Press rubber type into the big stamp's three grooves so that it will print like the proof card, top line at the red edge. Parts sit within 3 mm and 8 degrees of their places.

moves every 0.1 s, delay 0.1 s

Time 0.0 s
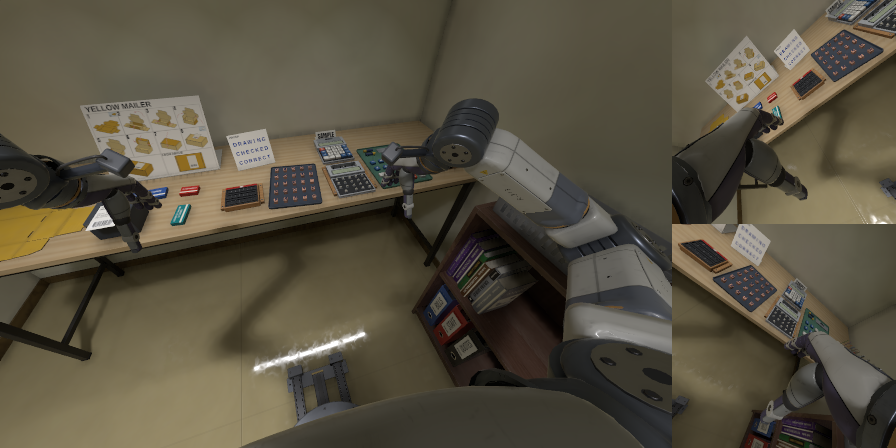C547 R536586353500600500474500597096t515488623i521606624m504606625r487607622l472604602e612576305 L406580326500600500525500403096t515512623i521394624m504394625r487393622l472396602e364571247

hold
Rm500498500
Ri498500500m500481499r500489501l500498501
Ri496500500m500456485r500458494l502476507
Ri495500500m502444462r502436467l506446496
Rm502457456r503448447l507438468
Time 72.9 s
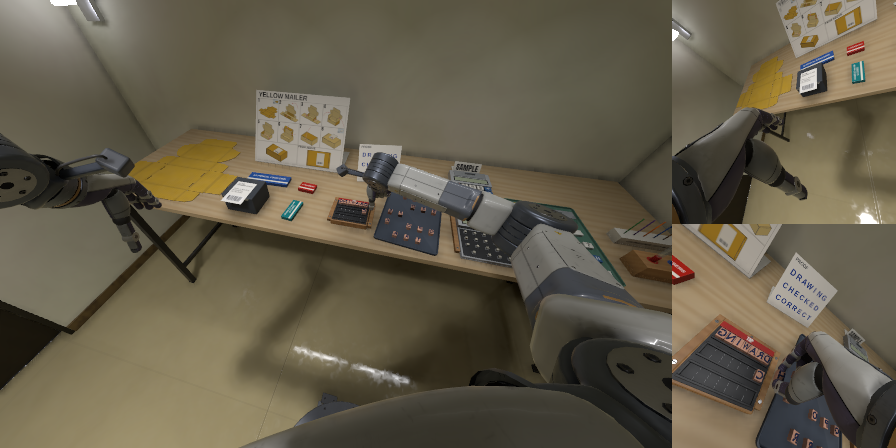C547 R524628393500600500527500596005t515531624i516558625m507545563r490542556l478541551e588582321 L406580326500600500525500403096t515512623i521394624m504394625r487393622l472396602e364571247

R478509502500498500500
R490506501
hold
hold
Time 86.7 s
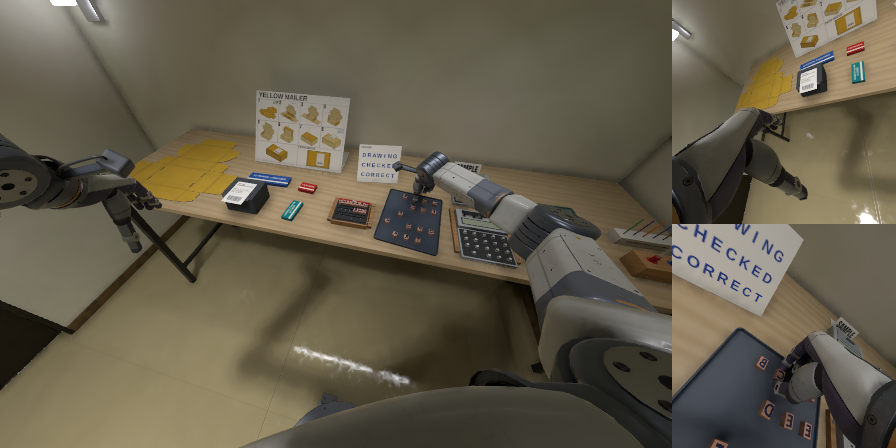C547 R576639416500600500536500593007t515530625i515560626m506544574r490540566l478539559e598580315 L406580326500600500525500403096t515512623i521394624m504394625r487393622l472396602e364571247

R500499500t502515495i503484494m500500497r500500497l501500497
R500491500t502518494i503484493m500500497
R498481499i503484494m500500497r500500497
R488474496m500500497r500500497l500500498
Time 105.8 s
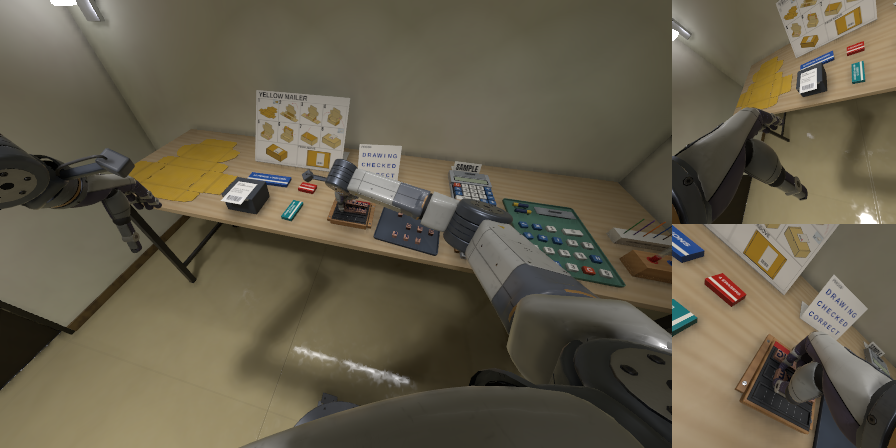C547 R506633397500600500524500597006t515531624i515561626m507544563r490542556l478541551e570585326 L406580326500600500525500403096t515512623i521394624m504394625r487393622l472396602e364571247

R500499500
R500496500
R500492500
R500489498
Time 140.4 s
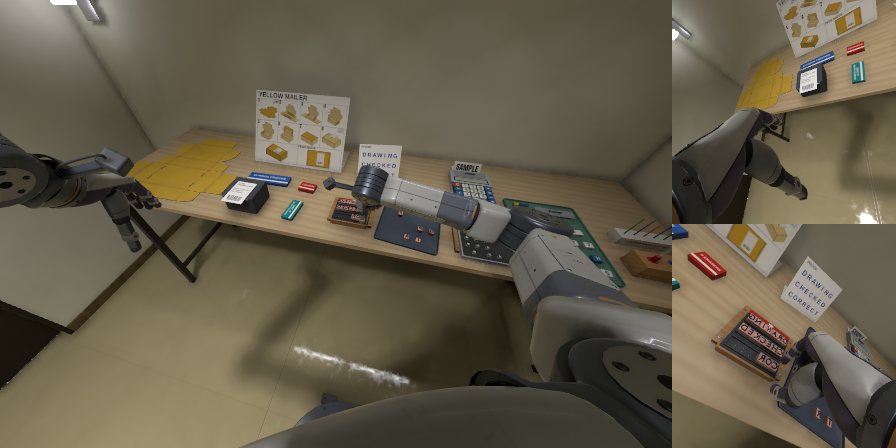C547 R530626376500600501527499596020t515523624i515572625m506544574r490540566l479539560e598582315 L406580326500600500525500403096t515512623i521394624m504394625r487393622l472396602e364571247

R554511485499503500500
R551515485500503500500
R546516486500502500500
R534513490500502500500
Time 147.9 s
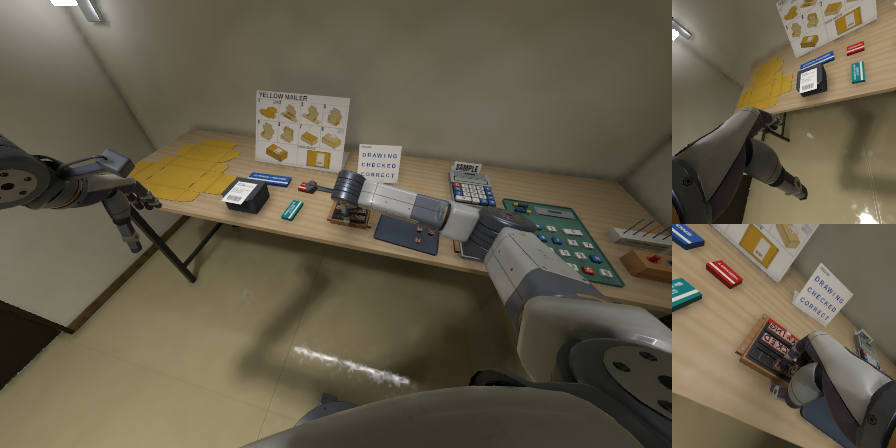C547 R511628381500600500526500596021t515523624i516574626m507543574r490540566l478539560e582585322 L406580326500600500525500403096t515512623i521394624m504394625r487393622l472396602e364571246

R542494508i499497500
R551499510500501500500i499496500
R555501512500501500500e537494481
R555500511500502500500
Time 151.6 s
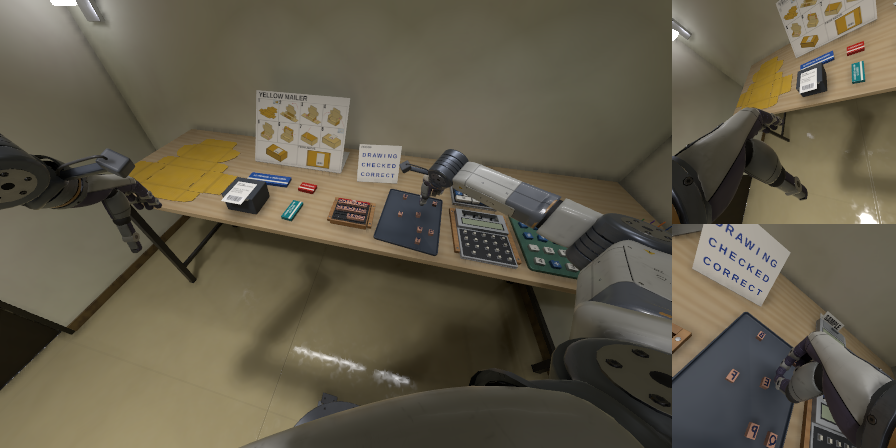C547 R569626395500600500533500595000t516539622i518549622m507544567r490540559l478540554e612575305 L406580326500600500525500403096t515512623i521394624m504394625r487393622l472396602e364571247

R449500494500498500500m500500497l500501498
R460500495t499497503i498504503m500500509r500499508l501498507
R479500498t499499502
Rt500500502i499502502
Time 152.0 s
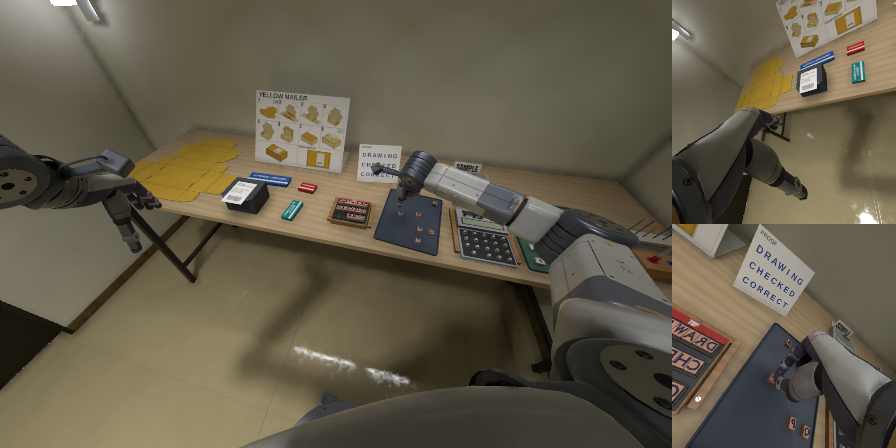C547 R553626393500600500531500595000t515537624i517552625m507543572r490540564l479539558e606578310 L406580326500600500525500403096t515512623i521394624m504394625r487393622l472396602e364571247

Rt500504500i500499500l500500502
Rt500501500i500500501
R509504500t500486500i498517500
R523509501500499500500t500484500i498520500
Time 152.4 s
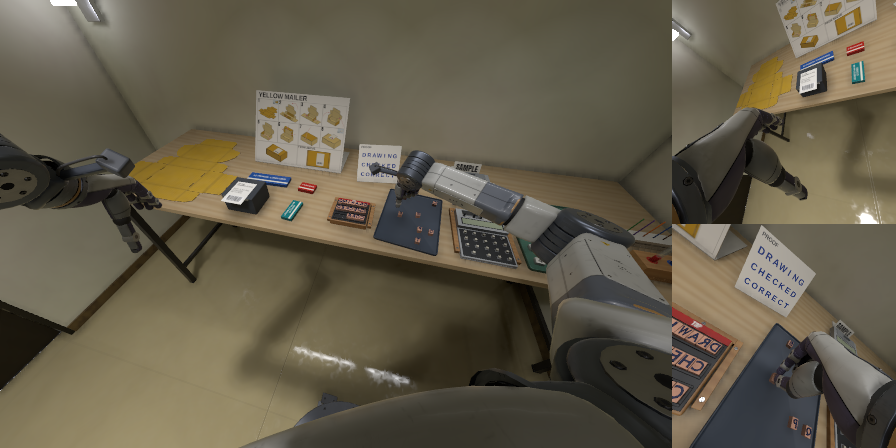C547 R554627393500600500531500595000t515537624i516555626m507544574r490540566l479539560e606578310 L406580326500600500525500403096t515512623i521394624m504394625r487393622l472396602e364571247

R533512502500498500500i499516499
R535513502
R534513502500498500500
R533513502
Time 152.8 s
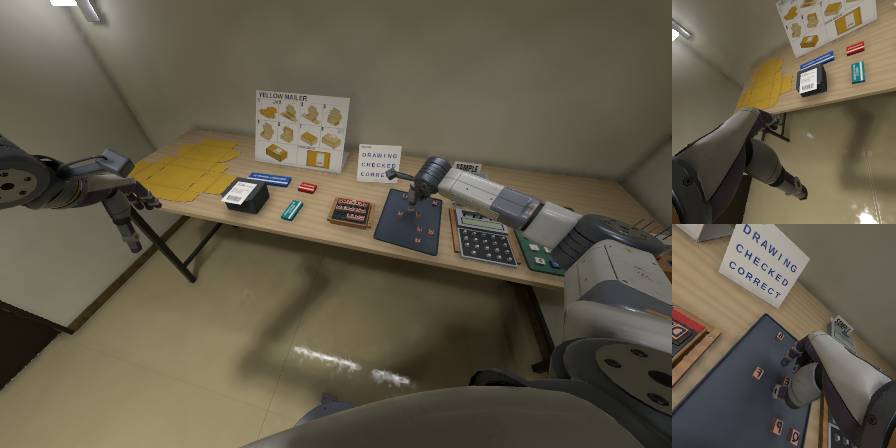C547 R568632394500600500529500596019t515523624i515571625m507544574r490540566l479539560e612577304 L406580326500600500525500403096t515512623i521394624m504394625r487393622l472396602e364571247

R524509501
R511504500
hold
hold
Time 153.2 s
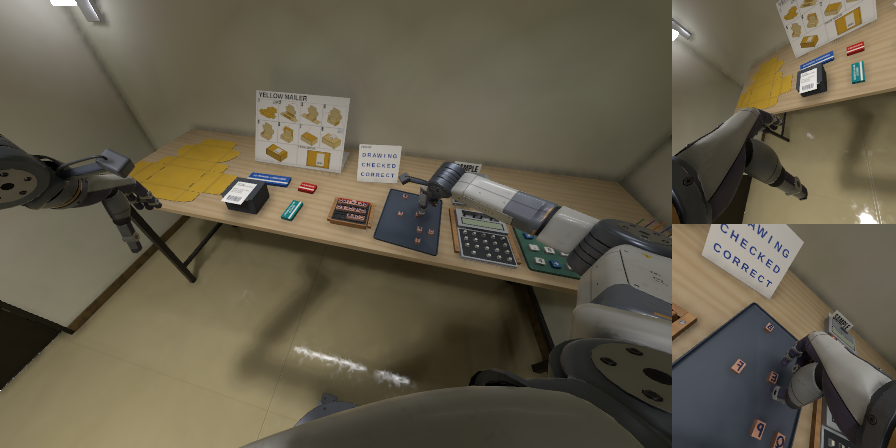C547 R574634394500600500528500596019t515523624i515571625m507544574r490540566l479539560e615576302 L406580326500600500525500403096t515512623i521394624m504394625r487393622l472396602e364571247

hold
R500500500
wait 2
R499507499500498500500t500502500i500499500
R499513499t500505500i500496500
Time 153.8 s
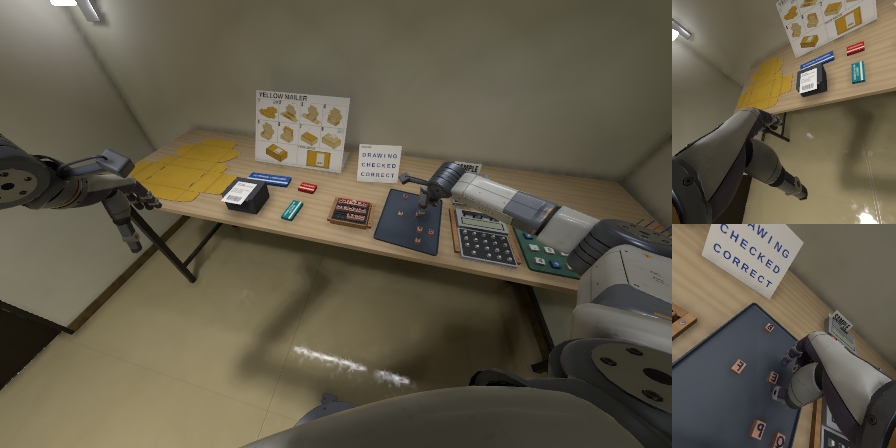C547 R574635394500600500527500596019t515523624i515571625m507544574r490540566l479539560e615576302 L406580326500600500525500403096t515512623i521394624m504394625r487393622l472396602e364571247

R499514499
R499509499t500504500i500496500
R499504500t500504500i500496500
R500501500i500496500
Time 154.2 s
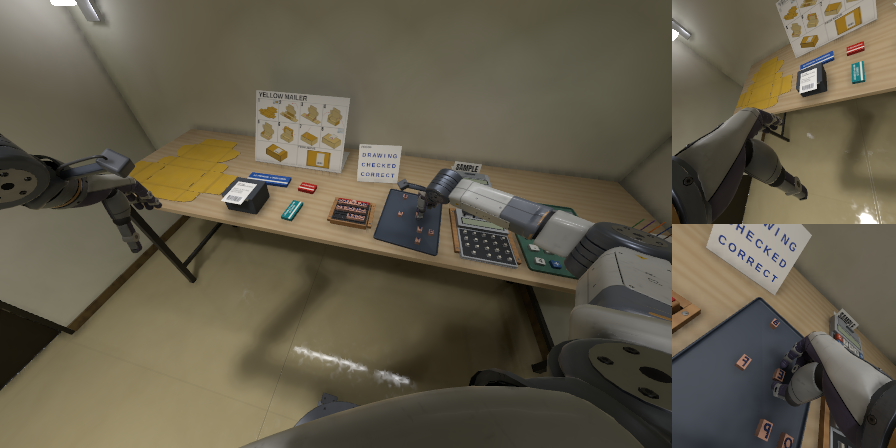C547 R574639394500600500526500596011t515528624i515566625m507544574r490540566l479539560e614578302 L406580326500600500525500403096t515512623i521394624m504394625r487393622l472396602e364571247

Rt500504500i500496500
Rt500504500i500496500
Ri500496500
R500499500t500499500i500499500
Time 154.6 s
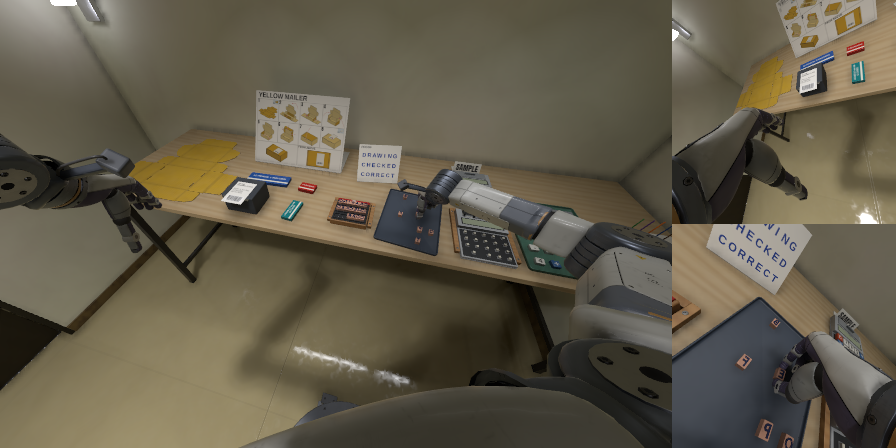C547 R574639394500600500526500596006t515532624i515563626m507544574r490540566l479539560e614578302 L406580326500600500525500403096t515512623i521394624m504394625r487393622l472396602e364571247

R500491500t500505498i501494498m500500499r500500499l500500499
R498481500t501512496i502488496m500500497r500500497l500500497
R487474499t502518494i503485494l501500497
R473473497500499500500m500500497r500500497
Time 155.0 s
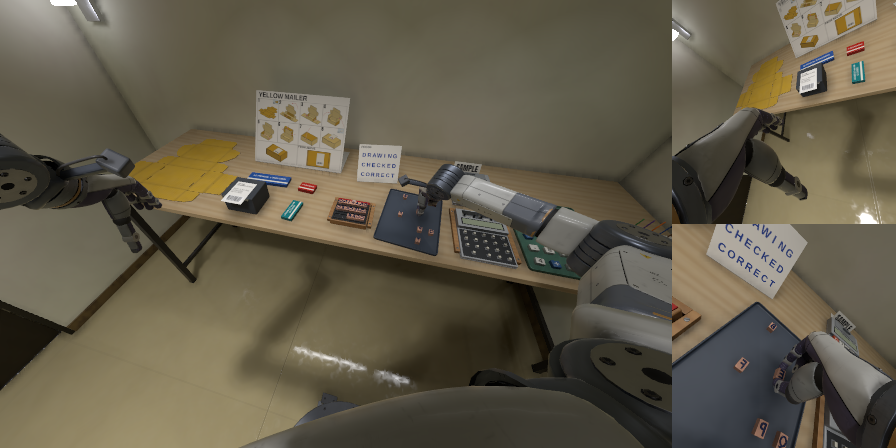C547 R572633394500600500526500596004t515533624i516561625m507544572r490540564l479539557e614576302 L406580326500600500525500403096t515512623i521394624m504394625r487393622l472396602e364571247

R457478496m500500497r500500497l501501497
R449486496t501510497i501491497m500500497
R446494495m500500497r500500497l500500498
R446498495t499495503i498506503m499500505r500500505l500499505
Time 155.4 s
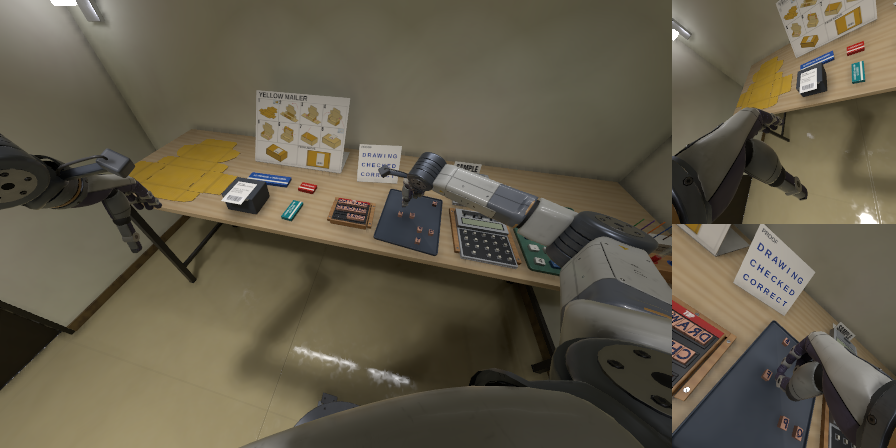C547 R552626392500600500525500597000t516542622i517553622m507544569r490540561l479540555e607578309 L406580326500600500525500403096t515512623i521394624m504394625r487393622l472396602e364571247

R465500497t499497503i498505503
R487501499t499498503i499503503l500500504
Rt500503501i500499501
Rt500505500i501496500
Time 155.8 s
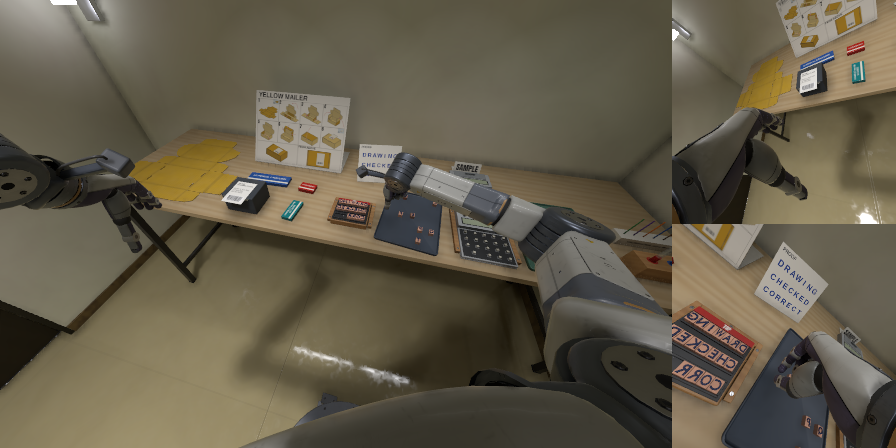C547 R543626391500600500525500597000t515539625i516557626m506544574r490540566l479539559e601580313 L406580326500600500525500403096t515512623i521394624m504394625r487393622l472396602e364571247

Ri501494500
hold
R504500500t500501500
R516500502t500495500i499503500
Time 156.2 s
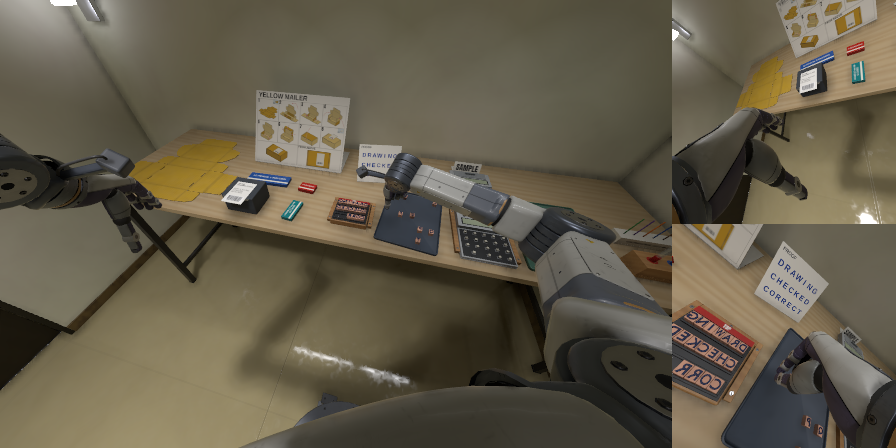C547 R544626391500600500525500597000t515541625i517553626m506544574r490540566l479539559e602579313 L406580326500600500525500403096t515512623i521394624m504394625r487393622l472396602e364571247

R528501503500499500500t500487500i498515501
R537506504t500483499i498516499
R539511504500498500500i499517499
R537514504
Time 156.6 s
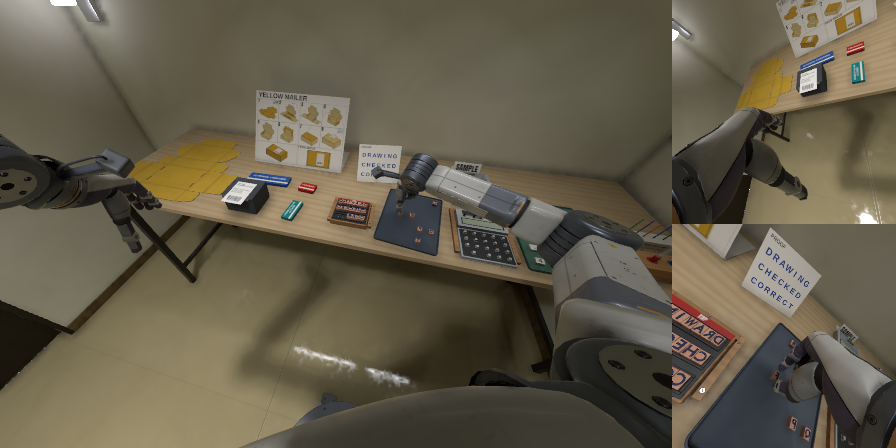C547 R560629393500600500523500597016t515525624i515568626m506544574r490540566l479539559e609577307 L406580326500600500525500403096t515512623i521394624m504394625r487393622l472396602e364571247

R533514504i500505499
R523513502500499500500
R514510502
R507505501
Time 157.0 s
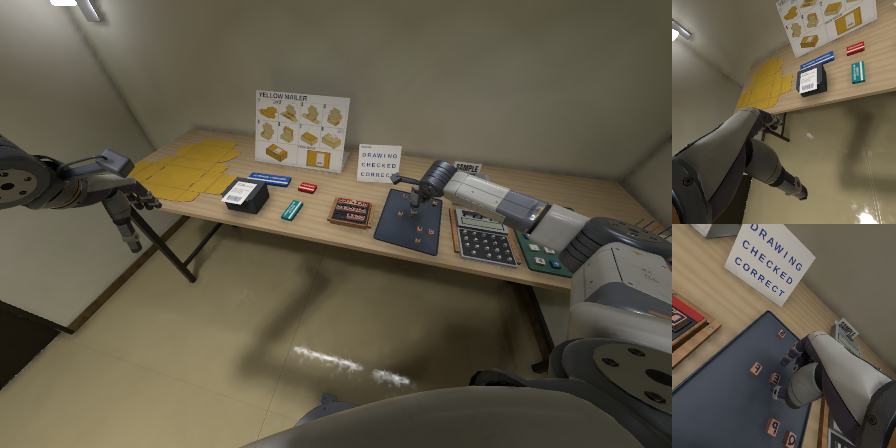C547 R568634394500600500522500597019t515523624i515571625m506544574r490540566l479539559e613577303 L406580326500600500525500403096t515512623i521394624m504394625r487393622l472396602e364571247

R502502500
hold
hold
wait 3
R499506499t500505500i499495500
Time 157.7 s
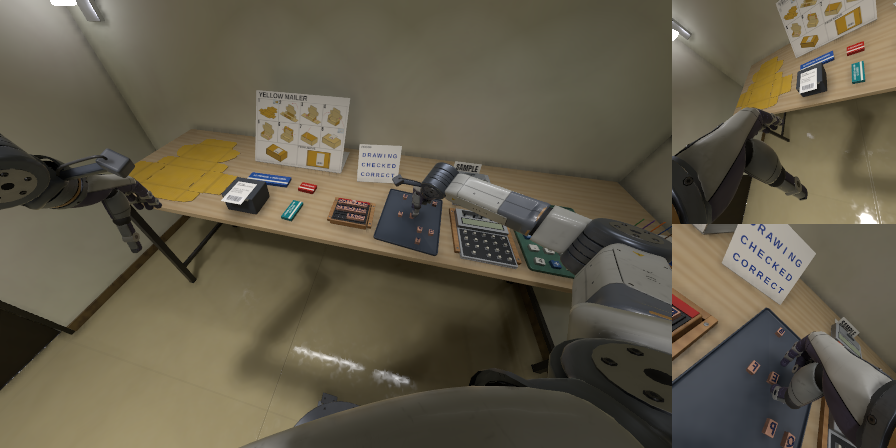C547 R569635394500600500522500597019t515523624i515571625m506544574r490540566l479539559e613577303 L406580326500600500525500403096t515512623i521394624m504394625r487393622l472396602e364571247

R499512498
R499513499500499500500t500505500i500495500
R500509500t500504500i500494500
Rt500504500i501495500
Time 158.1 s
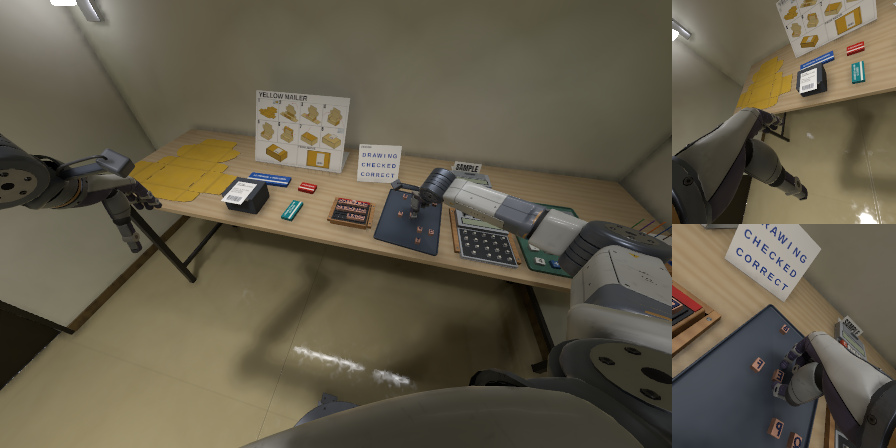C547 R568639393500600500521500598011t515528624i515565626m506544574r490540566l479539559e613578303 L406580326500600500525500403096t515512623i521394624m504394625r487393622l472396602e364571247

Rt500504500i500495500
R500500500t500504500i501494500
Rt500499500i500498500
Rt500506498i501493497m500500499r500501499
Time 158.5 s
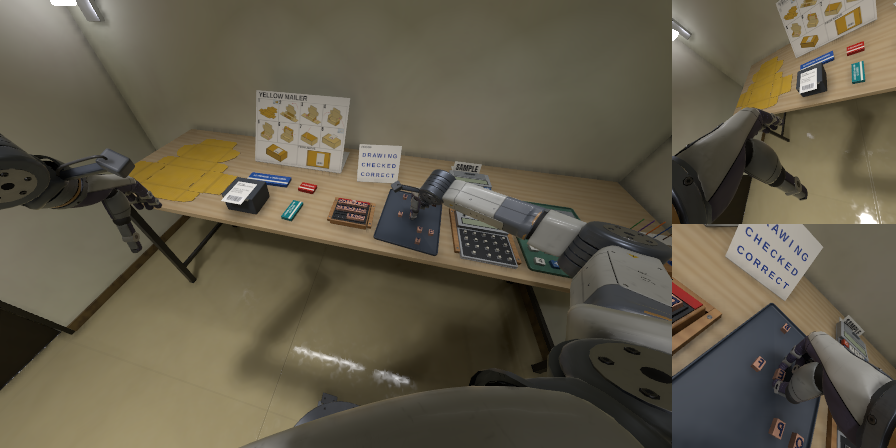C547 R568639393500600500521500598007t515531625i516561626m506544574r490540566l479539559e613578303 L406580326500600500525500403096t515512623i521394624m504394625r487393622l472396602e364571247

R500499500t501513496i502487495m500500497r500500497l500500498
R500491500t502518494i503484494l501500497
R498481500i502486495m500500497r500500497
R488474499i502485495m500500497r500500497l501501497
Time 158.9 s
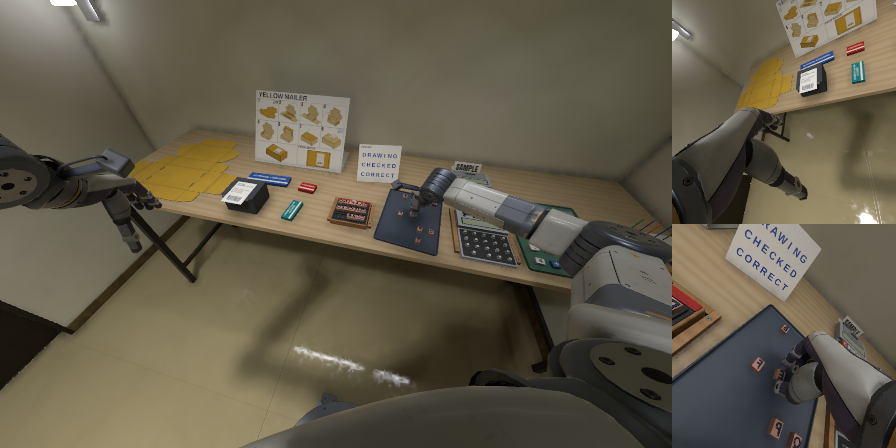C547 R568636393500600500522500598004t515532624i516559625m506544572r490540563l479539557e613577303 L406580326500600500525500403096t515512623i521394624m504394625r487393622l472396602e364571247

R475473497500501500500m500500497r500500497
R461479496m500500497r500500497l500500498
R453486496500501500500m500500497r500500497l500500498
R449494496
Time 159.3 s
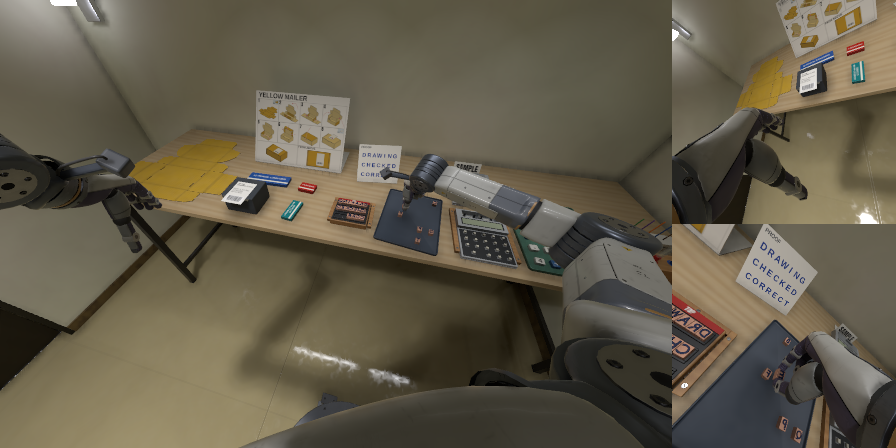C547 R553627392500600500523500597004t515532624i516559625m506544568r490540560l479539554e608578309 L406580326500600500525500403096t515512623i521394624m504394625r487393622l472396602e364571247

R450498496500501500500i503484494m500500497r500501497l500501498
R449501495
R450500496500501500500m500500497l500501498
R450500496
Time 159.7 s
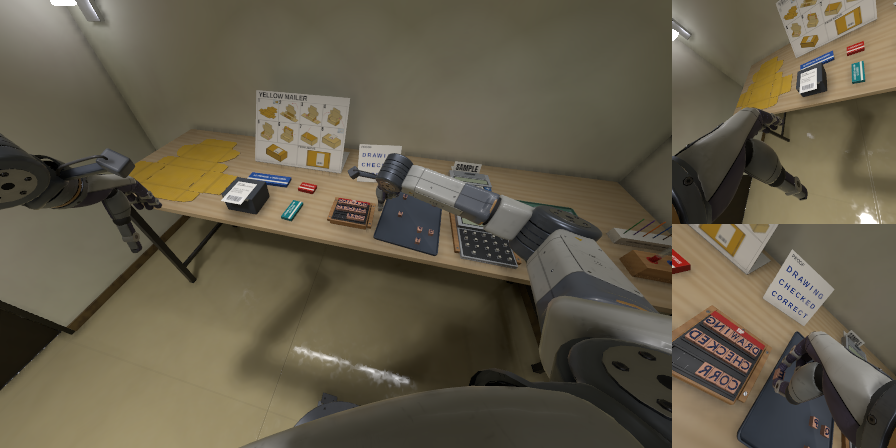C547 R530626390500600500524500597004t515532624i516559625m506545565r491541557l479541552e595581317 L406580326500600500525500403096t515512623i521394624m504394625r487393622l472396602e364571247

R450501495500501500500m500501498r499501499l500501499
R452504495
R458507496
R468509497r500502499
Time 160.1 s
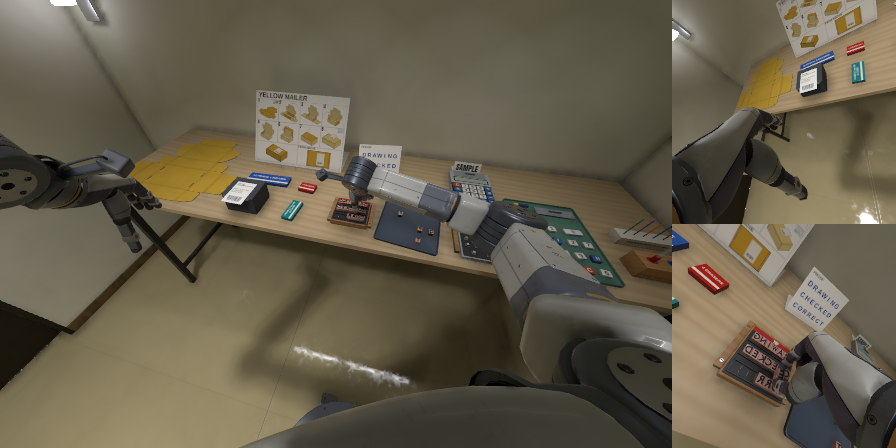C547 R513628388500600500525500597005t515532624i516559625m506545563r490542556l478541551e580584323 L406580326500600500525500403096t515512623i521394624m504394625r487393622l472396602e364571247

R480509498500501500500
R491506499
hold
hold
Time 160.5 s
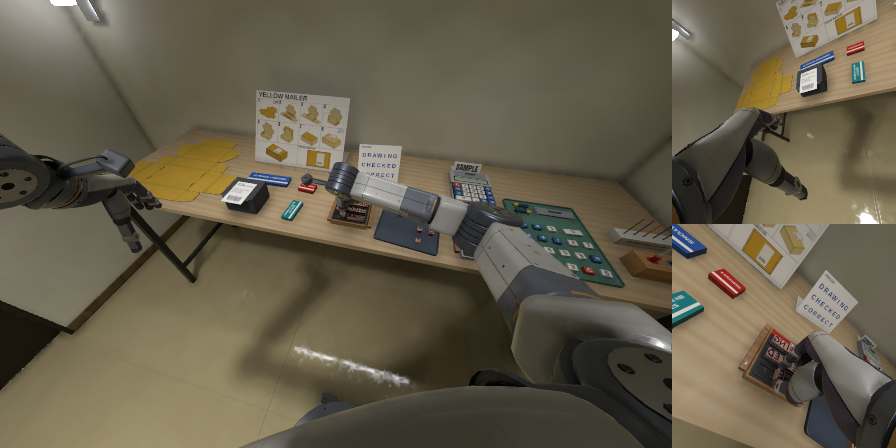C547 R507630388500600500526500597005t515532624i516559625m506545563r490543556l478542551e575585325 L406580326500600500525500403096t515512623i521394624m504394625r487393622l472396602e364571247

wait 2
R501504501
R502508501500501500500
R502508500
R501506500
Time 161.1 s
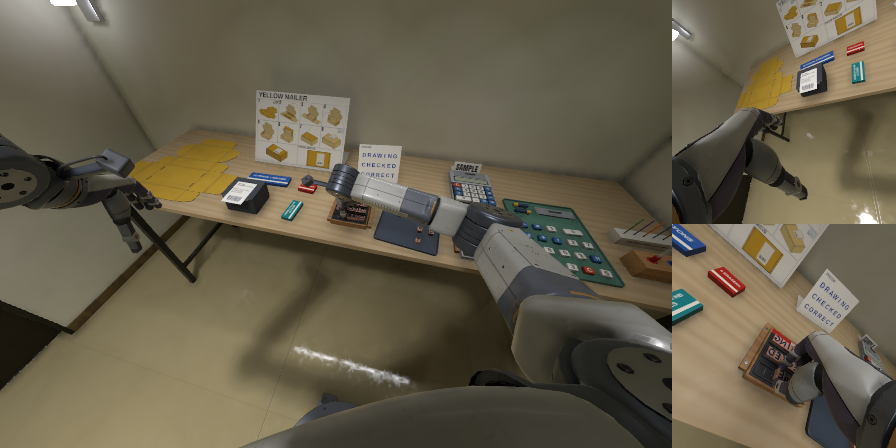C547 R508632388500600500527500596005t515532624i516560625m506545563r490543556l478542551e575586324 L406580326500600500525500403096t515512623i521394624m504394625r487393622l472396602e364571247

hold
hold
hold
R500501500t502508498i501492497
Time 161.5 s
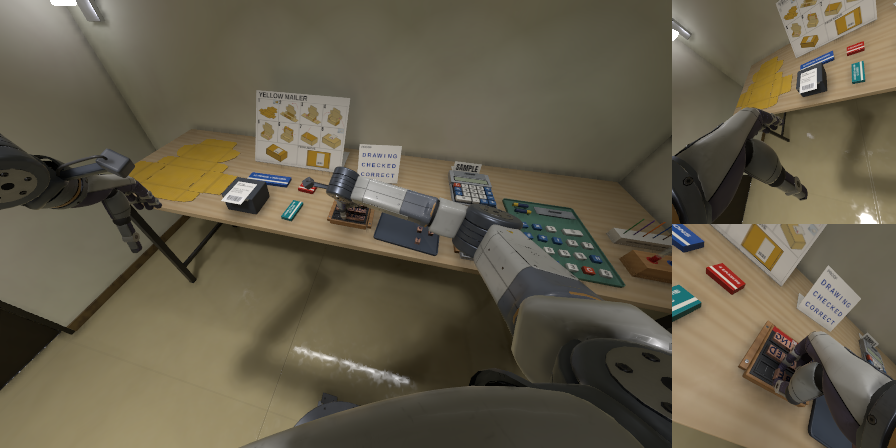C547 R508633388500600500527500596005t515532624i516560625m506545563r490543556l478542551e575586324 L406580326500600500525500403096t515512623i521394624m504394625r487393622l472396602e364571247

Rt500499500i500499500
Rt500498500i500502500
Rt500496500i500504500
R500499500t500497500i500504500
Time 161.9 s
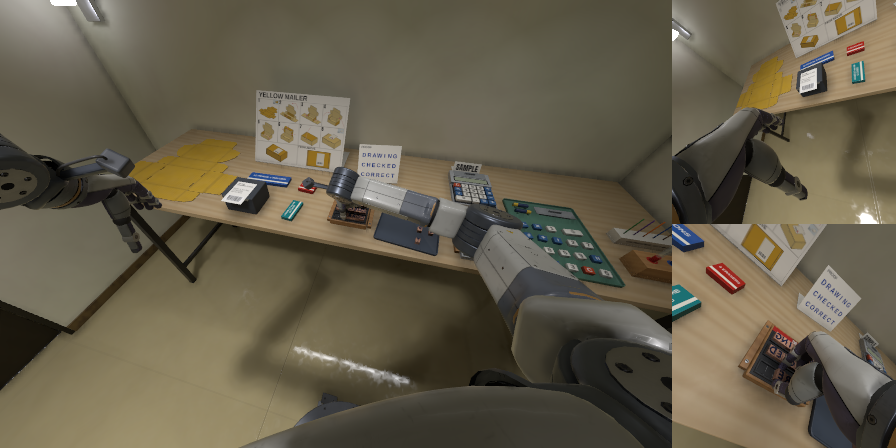C547 R508633388500600500527500596009t515530624i516561626m506545563r490543556l478542551e575587324 L406580326500600500525500403096t515512623i521394624m504394625r487393622l472396602e364571247

R500496499
R500491500t500500499
R500489499t500501500i500503500m500500501r500499501l500500501
R499490490t500500501i499502500m500501503r500499502l501498503
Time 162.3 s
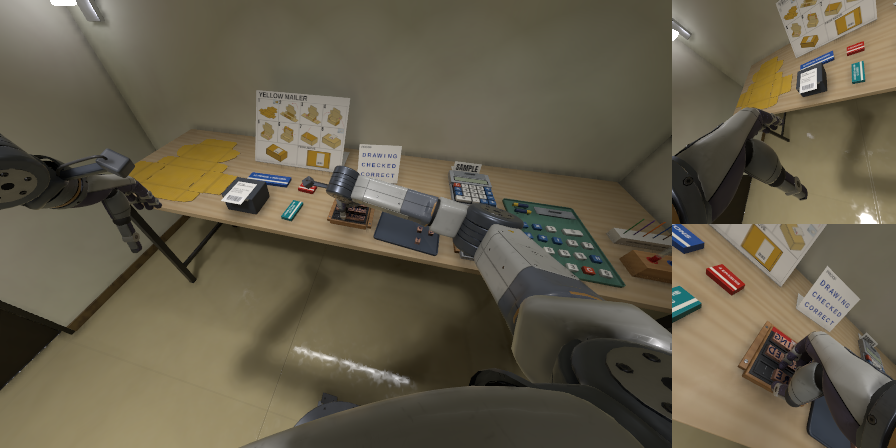C547 R508631388500600500527500596012t515528624i516565626m506545563r490543556l478542551e575585324 L406580326500600500525500403096t515512623i521394624m504394625r487393622l472396602e364571247

R498494482t500499501m500498506r500498506l500498505e505504497
R498499485m500498507r500499504l500499503
R499505492m500498506l500500502
R500513498m500500505r500498503l501500502
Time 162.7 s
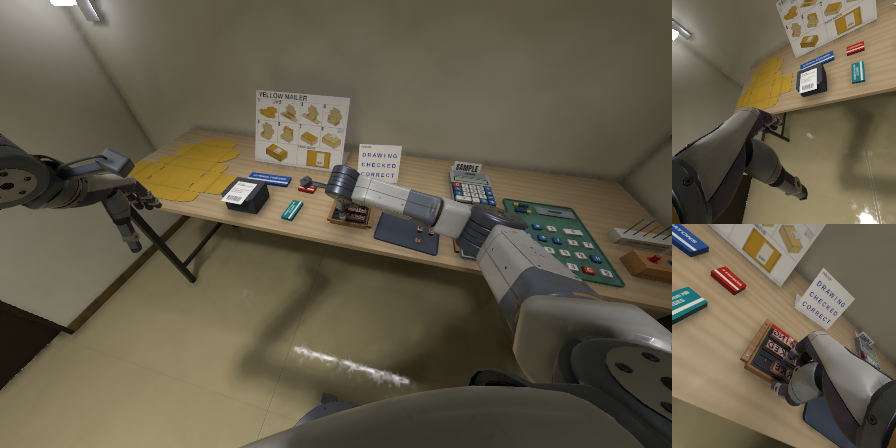C547 R507629383500600500527500596013t515527625i515567626m506543570r490541561l478540555e577587324 L406580326500600500525500403096t515512623i521394624m504394625r487393622l472396602e364571247

R500519500m500500502r500498504
R501516500m500500502l500500502
Ri500503501r500500502l500500502
hold
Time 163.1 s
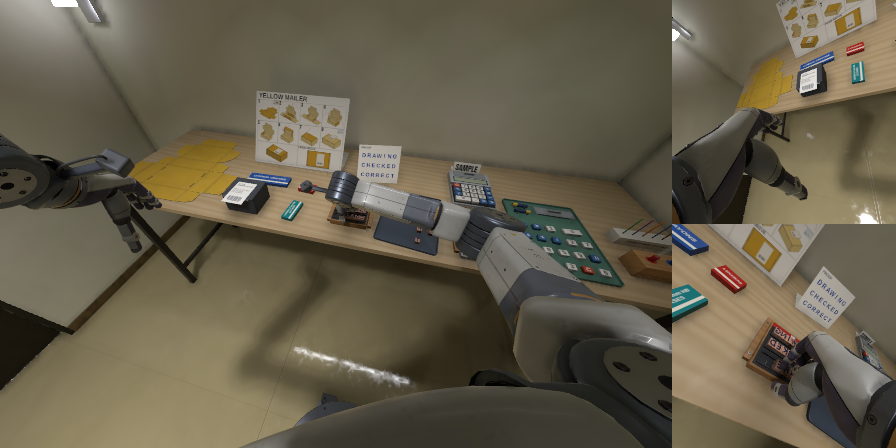C546 R507631384500600503527498596011t515527624i515564625m506543573r490539564l478540557e577588324 L406580326500600501525501403096t515512623i521394624m504394625r487393622l472396602e364571248

Ri500504501r500501501
Ri499505501r500501501l500500501
hold
Ri499506502
hold
R500512499t500496500i499511502
R500500499i500512502m500500501
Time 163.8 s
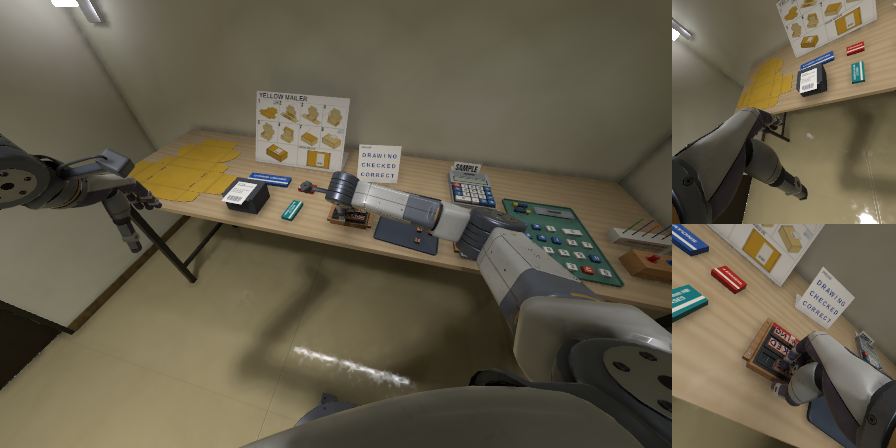C546 R507631383500600503527497596012t515526625i515565625m506543574r490540566l478540559e577588324 L406580326500600501525501403096t515512623i521394624m504394625r487393622l472396602e364571248

R503488500t500496500i500513502
R514484506i500510501
R526487508499501501500i500498500
R539494511i500494499
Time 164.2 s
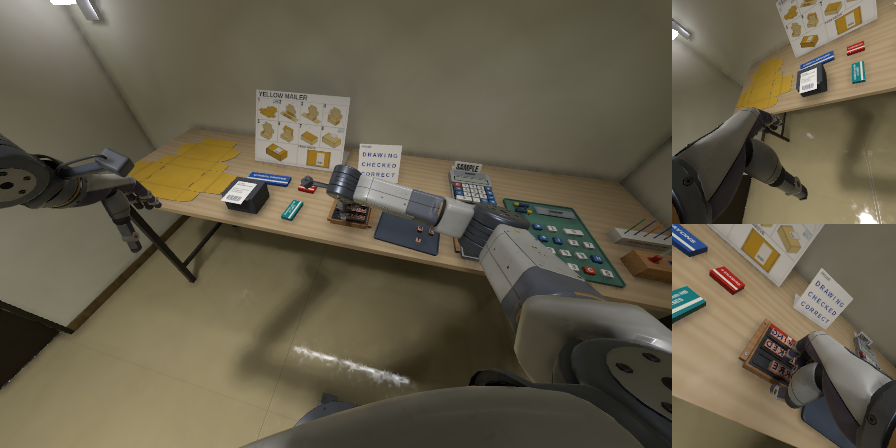C547 R511627383500600500527500596022t515523625i515578626m506543574r490540566l478540559e581584323 L406580326500600500525500403096t515512623i521394624m504394625r487393622l472396602e364571246

R548498515500501500500
R553501517500502500500
R553501517500502500500e530495485
R553500516500502500500
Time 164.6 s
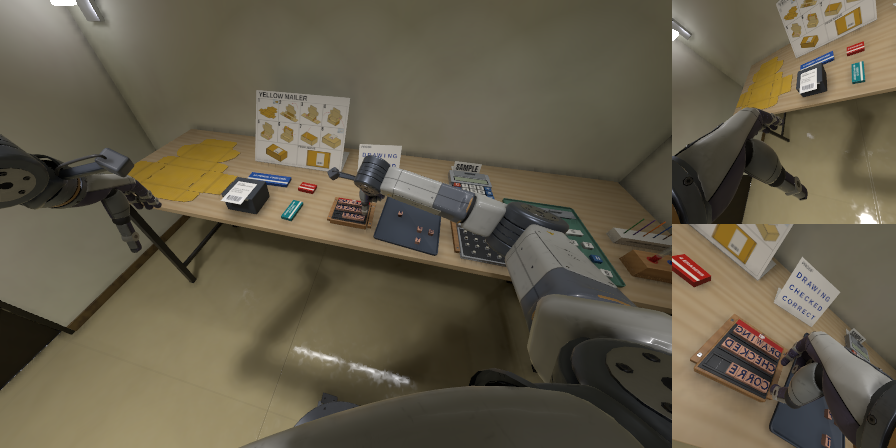C547 R531626389500600500529500596020t515522625i515572626m506543574r490540566l478540559e594581317 L406580326500600500525500403096t515512623i521394624m504394625r487393622l472396602e364571247

R552500516500502500500
R553500516500502500500
R552500517500502500500
R552500517500502500500
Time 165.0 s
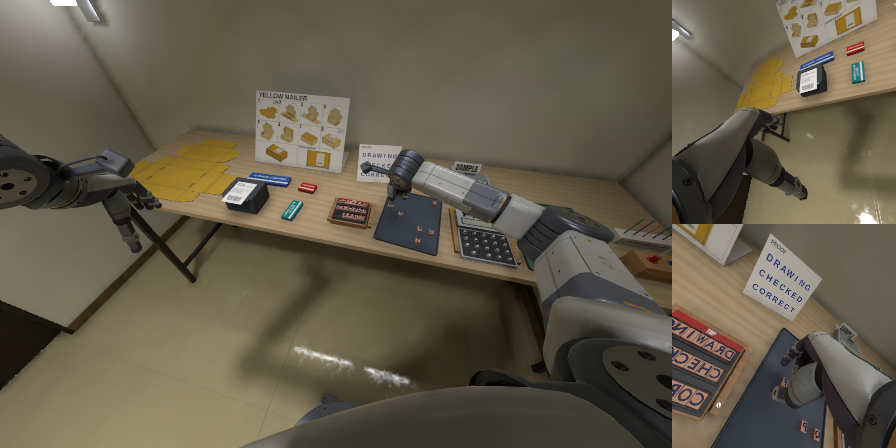C547 R553626396500600500532500595020t515522625i515572626m506543574r490540566l478540559e604578312 L406580326500600500525500403096t515512623i521394624m504394625r487393622l472396602e364571247

R552501516500502500500
R552505516501502500500
R553510516501502499500
R550514515500502499500
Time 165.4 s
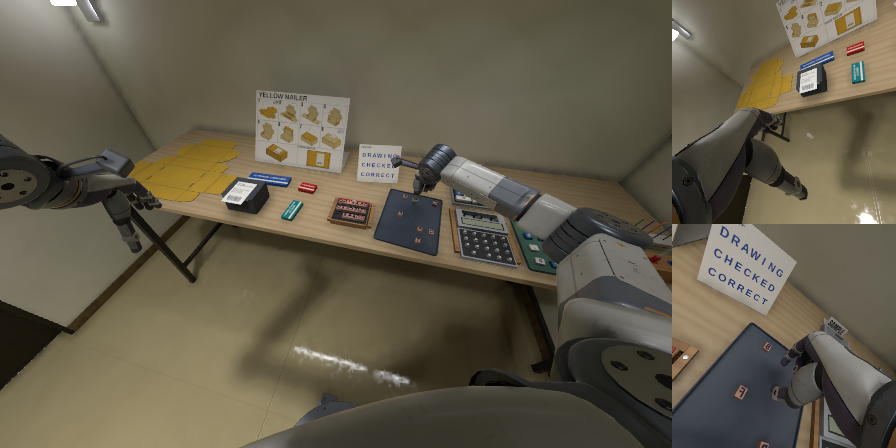C547 R575628403500600500534500594020t515522625i515572626m506543574r490540566l478540559e610576307 L406580326500600500525500403096t515512623i521394624m504394625r487393622l472396602e364571247

R545516514
R532514511500501500500
R521511507501501500500
R509505503
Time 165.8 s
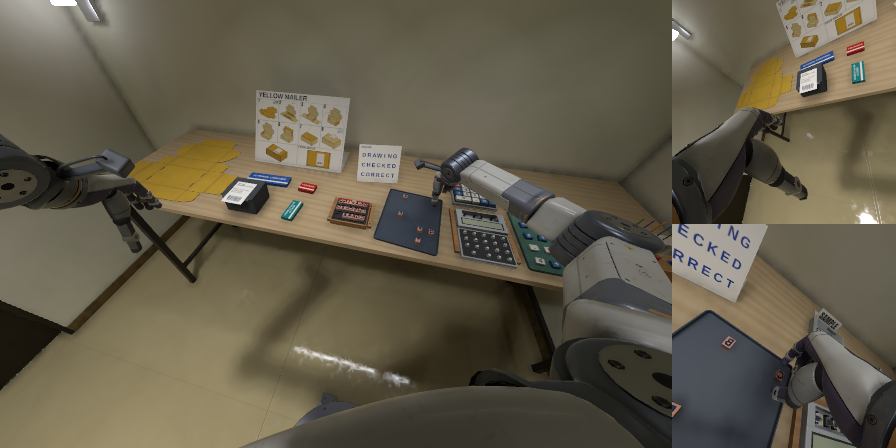C547 R592634408500600500536500593020t515522625i515572626m506543574r490540566l478540559e610576307 L406580326500600500525500403096t515512623i521394624m504394625r487393622l472396602e364571247

hold
hold
hold
hold
R501507501500505500500t500505500i500495500
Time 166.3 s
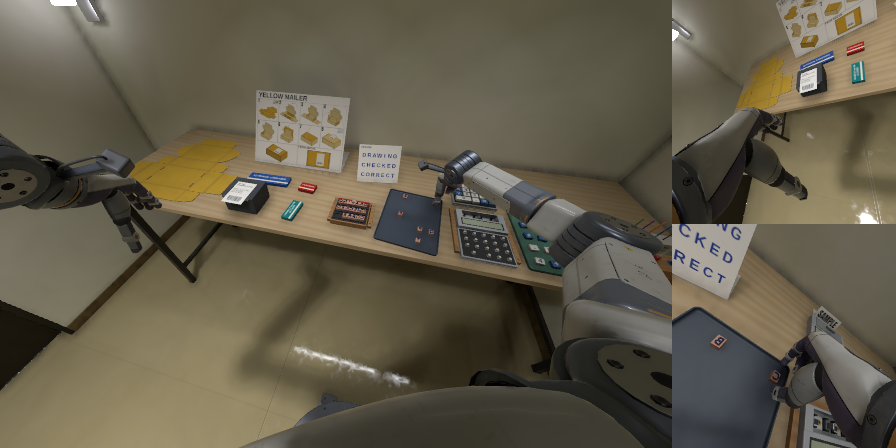C547 R593634408500600500536500593020t515522625i515572626m506543574r490540566l478540559e610576307 L406580326500600500525500403096t515512623i521394624m504394625r487393622l472396602e364571247

R502514501500510500500
R501515501500508500500t500505500i500494500
R501509500t500505500i500494500
R500504500t500505500i500494500
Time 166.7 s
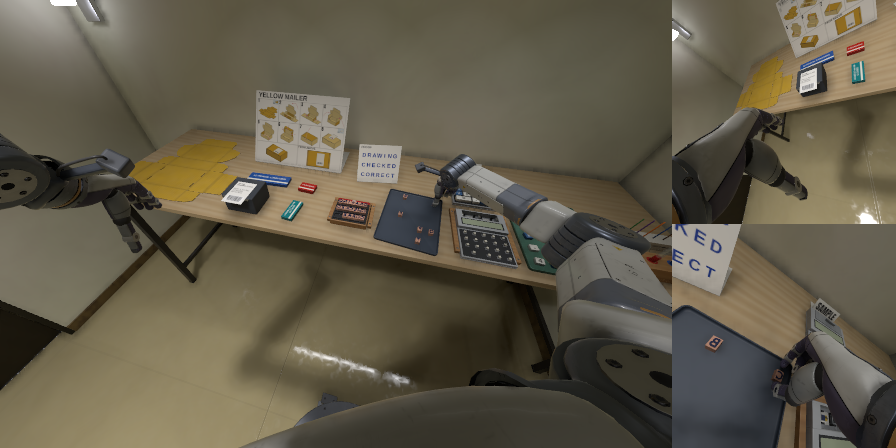C547 R594639409500600500545500589012t515527625i515566626m506543574r490540566l478540559e608579308 L406580326500600500525500403096t515512623i521394624m504394625r487393622l472396602e364571247

Ri500494500
R500501500t500505500i501494500
Rt500501499i500498499
Rt500507498i501492498m500500499r500500499
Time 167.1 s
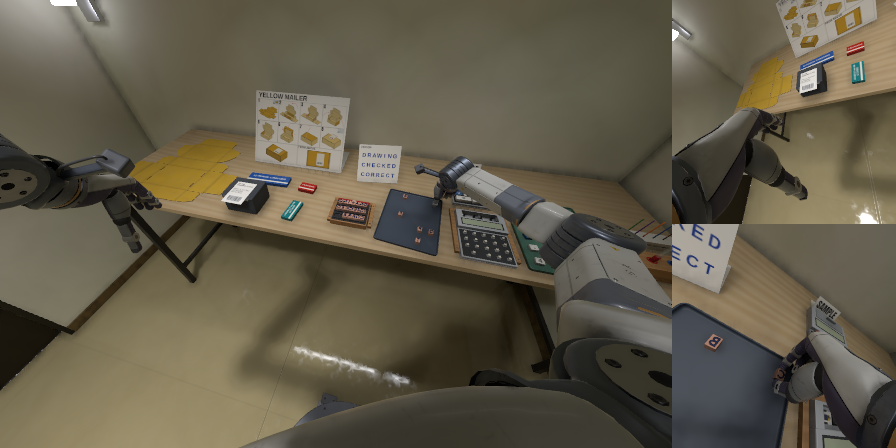C547 R594639409500600500545500589006t515531625i516561626m506543574r490540566l478540559e608579308 L406580326500600500525500403096t515512623i521394624m504394625r487393622l472396602e364571247

R500499500t501514495i502487495m500500497r500500497l501500498
R500491500t502518494i503483493
R498481500i503484494m500500497r500500497l501501497
R487474497500499500500i503484494m500500497r500500497
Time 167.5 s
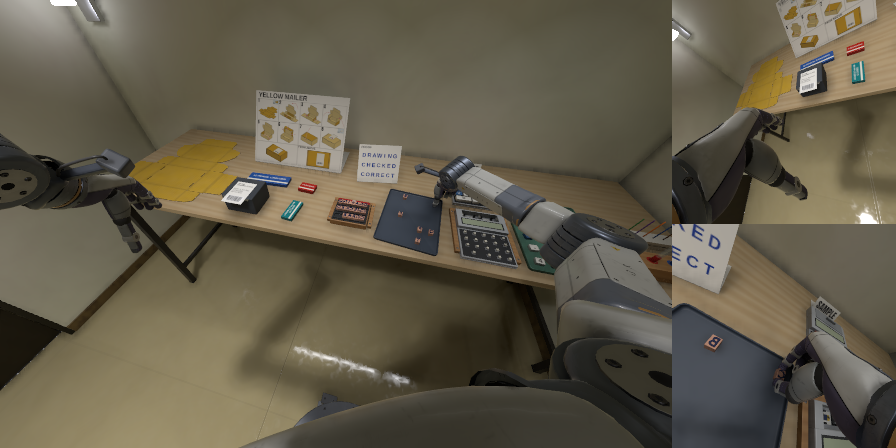C547 R593636409500600500545500589004t515533624i516560625m506543572r490540563l479540557e609577308 L406580326500600500525500403096t515512623i521394624m504394625r487393622l472396602e364571247

R472472494500498500500m500500497l500500498
R458478491500497500500m500500497r500500497l500500498
R449486488499497500500
R445494487499497500500m500500497r500500497l500501498
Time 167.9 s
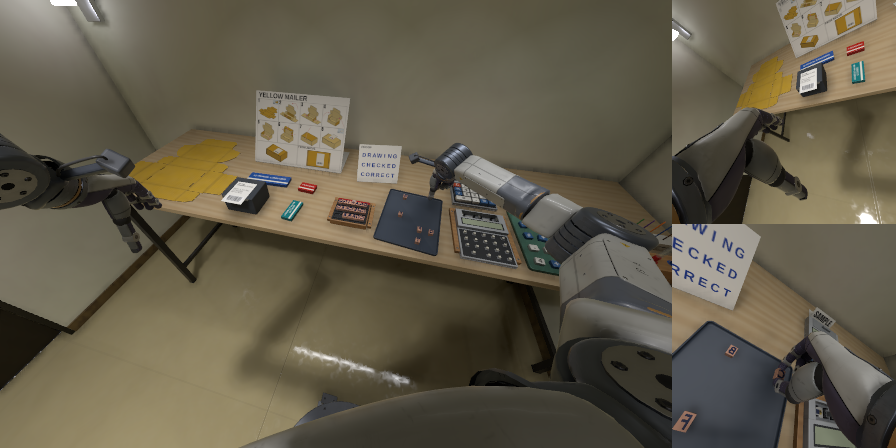C547 R581627406500600501542499591004t515533624i517560625m506544568r490540560l479540555e608576309 L406580326500600500525500403096t515512623i521394624m504394625r487393622l472396602e364571247

R445498488500496500500
R444500488500496500500m500500497r500501498l500501498
R445500488500496500500
R444500487499496501500m500501497l500501498
